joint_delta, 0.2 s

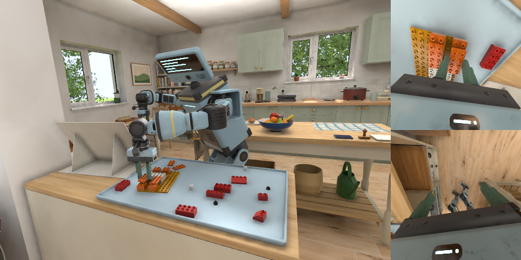R joints 136 69 -100 124 -81 93 -91, 408 -321 144, -1 0 -100, -57 -82 1, 110. L joints 114 55 -90 78 -91 86 -104, 576 412 54, 0 0 -100, 80 -60 0, 31. Torso joints 394. Base. Camera 712 1222 407, -42 -89 -21, -90 44 -5

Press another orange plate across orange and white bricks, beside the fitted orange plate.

L495500499502498495502490 B500500500
